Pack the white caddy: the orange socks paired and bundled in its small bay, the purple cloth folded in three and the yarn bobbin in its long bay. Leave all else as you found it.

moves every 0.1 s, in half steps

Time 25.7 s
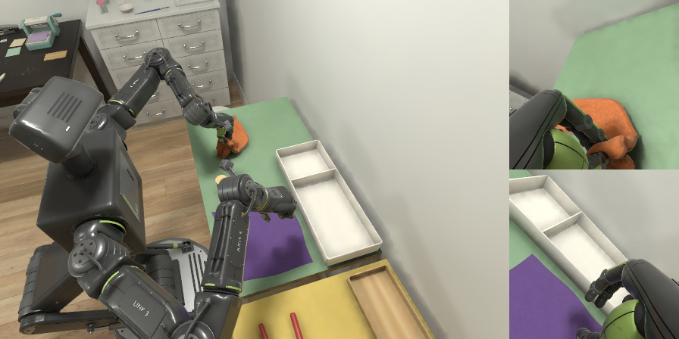C549 R506677360500600500587500549032t515523624i523570625m506571625r490540566l479539560e471645274 L466695453500600500447500415000t516469623i524455624m506456624r490458556l478459551e411640495

L497492504500494500500r500498499
L498480514500486500500e495482498
L500470527500478500500e489466496
L498464537500470500500e484456494
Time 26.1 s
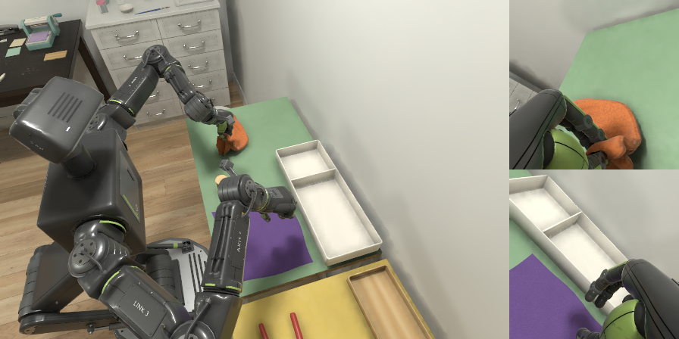C549 R506678360500600500587500549032t515523624i523570625m506571625r490540566l479539560e471645274 L466692455500600500453500412000t516469623i524455624m506456624r490457555l478458551e410637494

L497468544500466500500e483456493
L497478548500466500500e484466494
L497488553500466500500e486480498
L499496556500464500500e490496503
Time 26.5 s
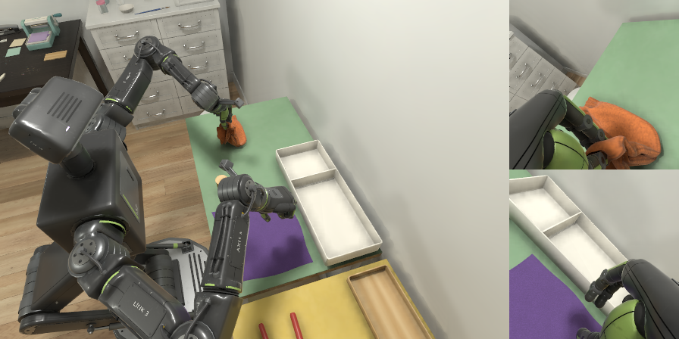C549 R506677360500600500587500549032t515523624i523570625m506571625r490540566l479539560e471645274 L466687466500600499480499402000t515469623i524455624m506456624r490457555l478458551e406629493

L498504559502464499500e494508505
L498514559502466499500e495514507
L498526559500466500500e497518508
L498540559500468500500
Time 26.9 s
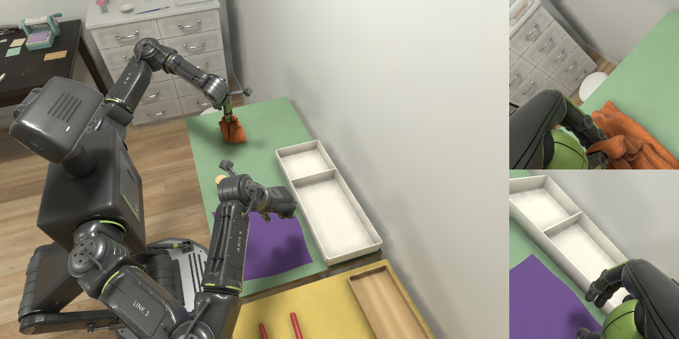C549 R506677360500600500587500549032t515523624i523570625m506571625r490540566l479539560e471645274 L466690480500600499507499400000t515469623i524455624m506456624r490457555l478458551e405632495

L497550553502472499500
L497552544502476499500
L499540530500484500500
L500518513
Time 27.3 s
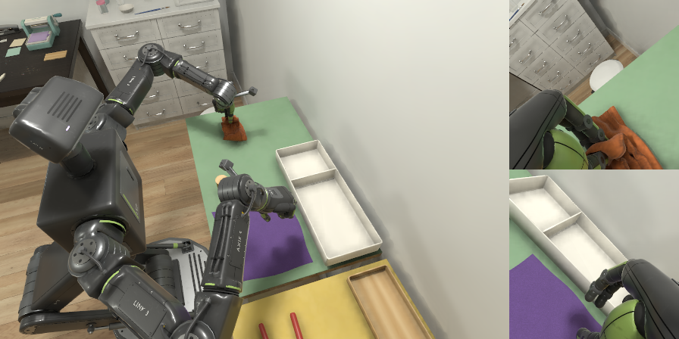C549 R506677360500600500587500549032t515523624i523570625m506571625r490540566l479539560e471645273 L466701489500600499525500403000t515468623i524455624m506456624r490457555l478458551e405638497

hold
L497498499502500499500
hold
hold
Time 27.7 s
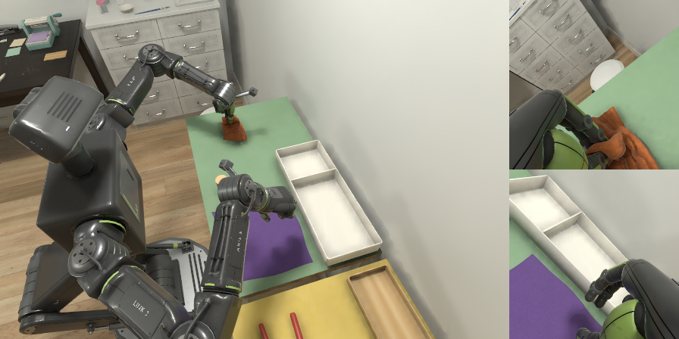C549 R506677360500600500587500549032t515523624i523570625m506571625r490540566l479539560e471645273 L466702490500600500525500403000t515468623i524455624m506456624r490457555l478458551e405638497

L499498498
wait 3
L497496499t504470488i494513493
L497494499t503478492i497505497m499504495r499501502l500501501
L499494498t501495499i500489501m501487501r500502506l500501503
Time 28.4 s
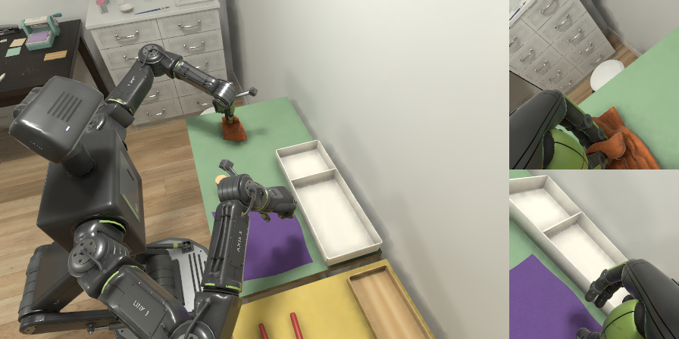C549 R506677360500600500587500549032t515523624i523570625m506571625r490540566l479539560e471645273 L466701490500600500525500403000t515468623i524454624m506455624r490457556l478459551e405638497

L499492498t500496501m501487501r500501506l501503506
L500474500t500512501i500475501m501479501r500502508l501502507
L500454496t500525501i501471499m500477500l501501505
L506448475500504500500t500520500i499479500m500480500e507470488
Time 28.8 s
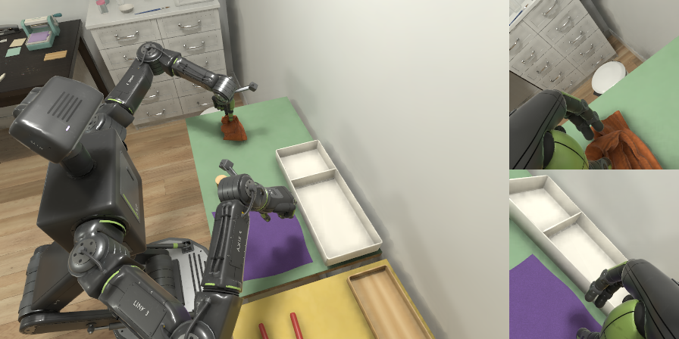C549 R506677360500600500587500549032t515523624i523570625m506571625r490540566l479539560e471645273 L466696490500600500525500403030t515476624i524429625m506432625r490460565l479461559e405636496

L513454449500508500500t500510500i499491500e522456476
L519478430500510500500e538460468
L524500422500512500500i500501500e547476468
L521508430500512500500
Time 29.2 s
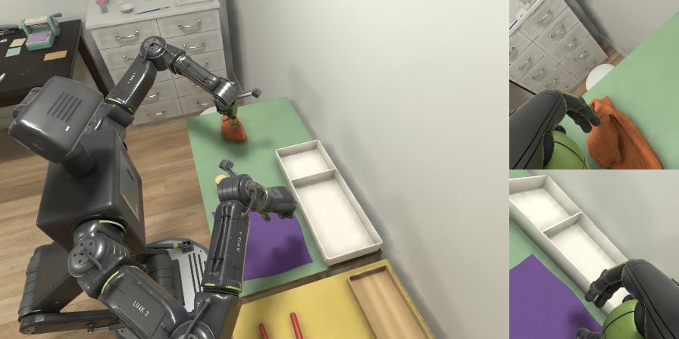C549 R506677360500600500587500549032t515523624i523570625m506571625r490540566l479539560e471645273 L471691476500600500518500402051t515486624i523420625m506421625r490460566l479461559e412628490

L514506446500510500500
L506502471
L500500491
hold
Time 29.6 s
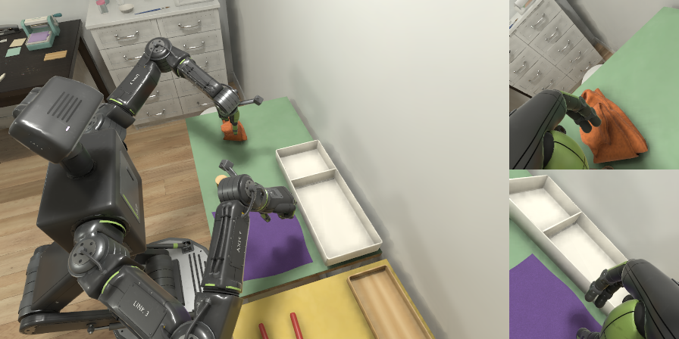C549 R506677360500600500587500549032t515523624i523570625m506571625r490540566l479539560e471645273 L473692468500600500513500401050t515486624i523421625m506421625r490460566l479461559e417628487

hold
hold
hold
L496520506
L495544512
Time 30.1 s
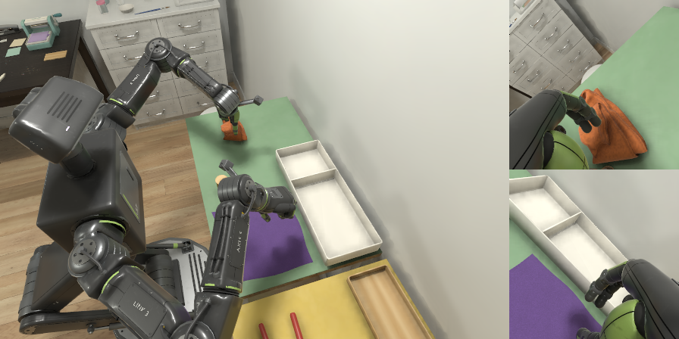C549 R506677360500600500587500549032t515523624i523570625m506571625r490540566l479539560e471645273 L473694469500600500513500401050t515486624i523421625m506421625r490460566l479461559e417629488

L493556512
L494554510
L496546506e505516502
L498536501
